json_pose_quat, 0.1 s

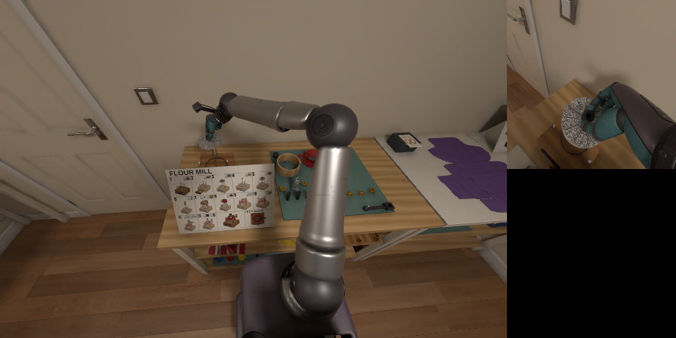R 642 302 273, -12 33 -94, 95 31 -1, 9, tips 18 31 124, 17 65 125, 6 45 62, -10 43 56, -22 41 51. Base. Camera 21 149 758, 65 -5 -76, -8 -100 0
{"arm": {"position": [0.642, 0.302, 0.273], "rotation": [0.146, -0.578, -0.797, -0.100], "gripper": 0.009, "thumb": [0.018, 0.031, 0.124], "index": [0.017, 0.065, 0.125], "middle": [0.006, 0.045, 0.062], "ring": [-0.010, 0.043, 0.056], "little": [-0.022, 0.041, 0.051]}, "base": [0.000, 0.000, 0.000]}

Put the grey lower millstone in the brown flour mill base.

{"arm": {"position": [0.643, 0.300, 0.269], "rotation": [0.139, -0.576, -0.798, -0.109], "gripper": 0.000, "thumb": [0.021, 0.056, 0.114], "index": [0.020, 0.040, 0.115], "ring": [-0.011, 0.042, 0.056], "little": [-0.021, 0.041, 0.051]}}
